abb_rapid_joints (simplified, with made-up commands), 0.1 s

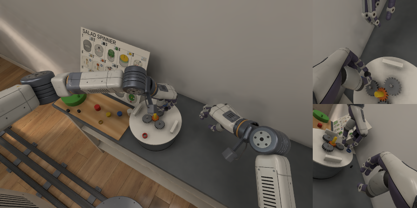R joints 33 46 -27 95 91 -59 -43, 580 -207 198, 17 30 -94, 47 81 35, 27, tips 15 26 124, 24 68 126, 6 68 125, -9 40 66, -21 39 60. L joints 62 20 -71 94 47 -67 29, 573 -40 176, 0 0 -100, -77 64 0, 4, tips 16 -33 124, 16 -59 125, 7 -45 63, -10 -43 56, -22 -42 51. Torso joints 811. Base. Camera 241 -194 753, 47 29 -83, 49 -87 -2
T_ROB_R: MoveAbsJ [32.5,46.2,-27.3,94.8,90.6,-58.9,-42.9], v10, fine, tool0;
T_ROB_R: g_MoveTo 26.6;
T_ROB_R: Set_thumb [14.7,26.0,124.4];
T_ROB_R: Set_index [23.9,67.7,125.5];
T_ROB_R: Set_middle [6.3,67.5,125.3];
T_ROB_R: Set_ring [-9.5,40.1,65.6];
T_ROB_R: Set_little [-21.2,38.8,59.6];
T_ROB_L: MoveAbsJ [62.2,19.9,-70.6,93.5,47.0,-66.8,29.1], v10, fine, tool0;
T_ROB_L: g_MoveTo 3.5;
T_ROB_L: Set_thumb [15.7,-33.3,124.2];
T_ROB_L: Set_index [15.8,-58.8,124.7];
T_ROB_L: Set_middle [6.6,-44.8,62.8];
T_ROB_L: Set_ring [-10.4,-42.6,55.8];
T_ROB_L: Set_little [-22.0,-42.2,51.0];
Set_torso [811.1];
Set_base [0.0,0.0,0.0];

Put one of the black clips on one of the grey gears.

T_ROB_R: MoveAbsJ [32.5,46.2,-27.3,94.9,90.5,-58.9,-42.8], v10, fine, tool0;
T_ROB_R: g_MoveTo 26.3;
T_ROB_R: Set_thumb [14.9,25.4,124.4];
T_ROB_R: Set_index [23.9,67.9,125.6];
T_ROB_R: Set_middle [6.3,67.9,125.6];
T_ROB_R: Set_ring [-9.5,40.2,65.7];
T_ROB_R: Set_little [-21.0,38.8,59.6];
T_ROB_L: MoveAbsJ [61.6,21.6,-70.3,94.6,47.8,-66.6,28.5], v80, fine, tool0;
T_ROB_L: g_MoveTo 0.0;
T_ROB_L: Set_thumb [17.0,-45.3,120.8];
T_ROB_L: Set_index [17.5,-47.9,120.9];
T_ROB_L: Set_ring [-10.6,-42.9,55.6];
T_ROB_L: Set_little [-21.6,-42.2,51.1];
Set_base [0.0,-0.1,0.0];
